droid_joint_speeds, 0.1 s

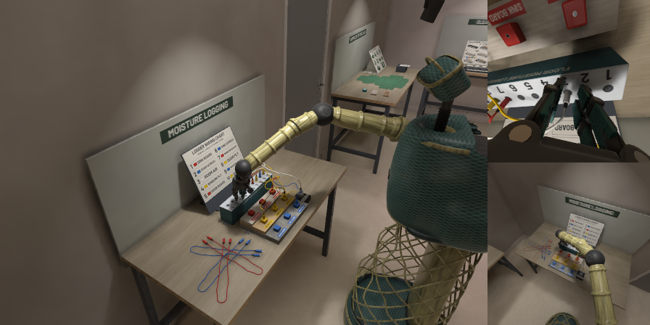R joints 108 -15 44 55 -67 -66 103, 917 206 139, 29 -25 -92, 66 75 0, 27. Torso joints 732. Base. Camera 300 1427 1166, 37 -77 -52, -91 -40 -5

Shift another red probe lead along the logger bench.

[0.27, 0.12, 0.21, 0.21, 0.05, -0.16, 0.01, 0.76, -0.001, 0.000, 0.000, 0.00]
